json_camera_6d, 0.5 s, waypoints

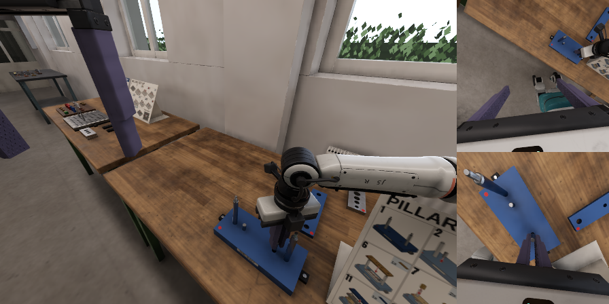R 132 245 449, 0 84 55, 98 -10 14, 11. L -183 -9 192, 0 84 55, 100 -1 2, 128. Base. Camera 527, 0 -84 -55
{"right": {"position": [0.132, 0.245, 0.449], "rotation": [-0.176, -0.540, 0.823, 0.984, -0.100, 0.145], "gripper": 0.011}, "left": {"position": [-0.183, -0.009, 0.192], "rotation": [-0.019, -0.550, 0.835, 1.000, -0.011, 0.016], "gripper": 0.128}, "base": [0.000, 0.000, 0.000]}

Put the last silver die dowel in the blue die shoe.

{"right": {"position": [0.131, 0.256, 0.457], "rotation": [-0.176, -0.540, 0.823, 0.984, -0.100, 0.145], "gripper": 0.000}, "left": {"position": [-0.183, -0.009, 0.192], "rotation": [-0.019, -0.550, 0.835, 1.000, -0.011, 0.016], "gripper": 0.128}, "base": [0.000, 0.000, 0.000]}
